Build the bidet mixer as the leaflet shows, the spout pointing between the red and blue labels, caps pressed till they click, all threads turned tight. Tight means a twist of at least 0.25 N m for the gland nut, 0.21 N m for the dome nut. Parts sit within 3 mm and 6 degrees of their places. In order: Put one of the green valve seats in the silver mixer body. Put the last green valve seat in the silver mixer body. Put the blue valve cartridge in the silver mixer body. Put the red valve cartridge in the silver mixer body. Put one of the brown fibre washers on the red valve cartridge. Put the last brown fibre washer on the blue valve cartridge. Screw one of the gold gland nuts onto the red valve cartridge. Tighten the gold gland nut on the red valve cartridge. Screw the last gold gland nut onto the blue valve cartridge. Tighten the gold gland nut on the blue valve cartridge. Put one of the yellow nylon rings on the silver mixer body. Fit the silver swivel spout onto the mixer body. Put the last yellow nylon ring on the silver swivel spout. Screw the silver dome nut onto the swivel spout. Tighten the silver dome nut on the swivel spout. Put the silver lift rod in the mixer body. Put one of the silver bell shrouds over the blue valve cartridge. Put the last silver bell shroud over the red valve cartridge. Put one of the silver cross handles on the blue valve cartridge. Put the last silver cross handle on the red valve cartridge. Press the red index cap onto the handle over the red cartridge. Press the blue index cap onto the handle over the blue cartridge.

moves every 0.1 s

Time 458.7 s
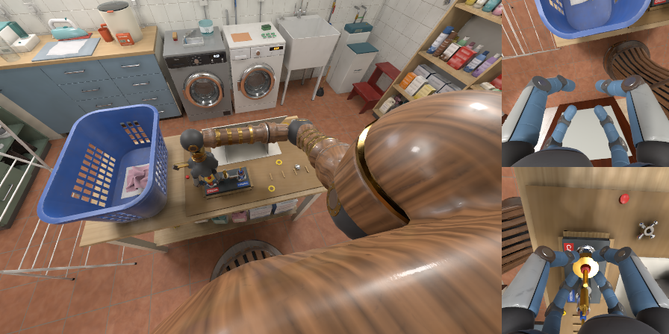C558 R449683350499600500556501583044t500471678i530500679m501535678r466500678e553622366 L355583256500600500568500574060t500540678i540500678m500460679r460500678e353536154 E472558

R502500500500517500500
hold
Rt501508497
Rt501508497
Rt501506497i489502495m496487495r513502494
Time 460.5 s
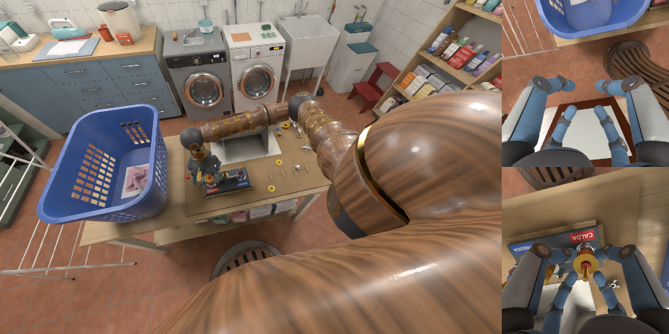C558 R450682350500600500421500562052t500464678i537500679m501535678r464500678e550600377 L355583256500600500568500574060t500540678i540500678m500460679r460500678e353536154 E472558

R502499500500452500500t500499501m499501501
R501499500499452500500e493478507
R501499499499452500500m500501501r499500501
R501499500500451500500e493480505
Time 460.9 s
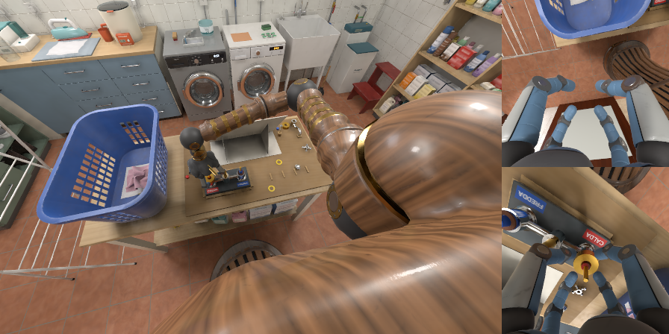C558 R450682350501600500400500491054t500463679i537500679m500537679r464500678e548590381 L355583256500600500568500574060t500540678i540500678m500460679r460500678e353536154 E472558

R502499500500451501500
R501499499500452500500e493482504
R501499499500452500500
R501499500500452500500e492482503
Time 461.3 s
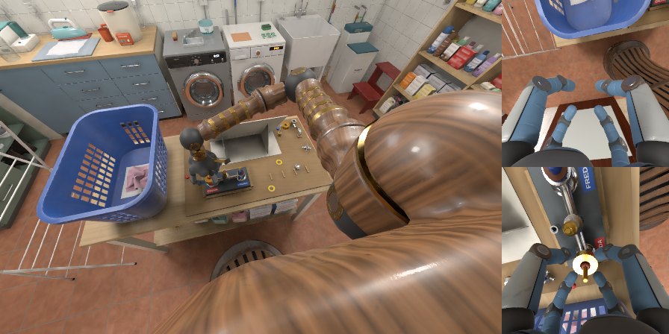C558 R450682350500600500434500425054t500463679i537500679m500537679r463500679e545581382 L355583256500600500568500574060t500540678i540500678m500460679r460500678e353536154 E472558

R502500500500452500500
R501499500500453500500e493484502
R501499499500453500500
R501499499500453500500e493487501
